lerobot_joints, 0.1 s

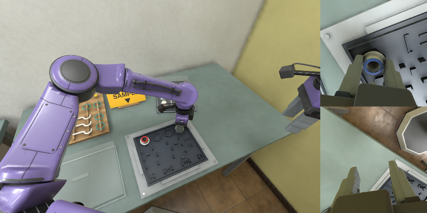R joints 151 60 49 108 80 118 -80, 440 -299 1110, 0 0 -100, -98 20 0, 50. L joints 112 10 56 86 -42 -75 -2, 504 8 886, 0 0 -100, -100 -5 0, 37. Torso joints 720. Base. Camera 127 17 1434, 65 15 -74, 22 -98 0
{"right_j1.pos": 151.0, "right_j2.pos": 60.1, "right_j3.pos": 48.8, "right_j4.pos": 107.9, "right_j5.pos": 79.6, "right_j6.pos": 118.5, "right_j7.pos": -79.8, "right_grip.pos": 53, "left_j1.pos": 112.3, "left_j2.pos": 9.6, "left_j3.pos": 56.0, "left_j4.pos": 86.4, "left_j5.pos": -42.5, "left_j6.pos": -75.2, "left_j7.pos": -2.3, "left_grip.pos": 39, "t1.pos": 719.5, "forward.pos": 0.0, "left.pos": 0.0, "turn_left.pos": 0.0}

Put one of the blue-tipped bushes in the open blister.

{"right_j1.pos": 151.0, "right_j2.pos": 60.1, "right_j3.pos": 48.8, "right_j4.pos": 107.9, "right_j5.pos": 79.6, "right_j6.pos": 118.5, "right_j7.pos": -79.8, "right_grip.pos": 53, "left_j1.pos": 112.2, "left_j2.pos": 9.6, "left_j3.pos": 55.9, "left_j4.pos": 86.4, "left_j5.pos": -42.6, "left_j6.pos": -75.0, "left_j7.pos": -2.3, "left_grip.pos": 45, "t1.pos": 719.4, "forward.pos": 0.1, "left.pos": 0.0, "turn_left.pos": 0.0}
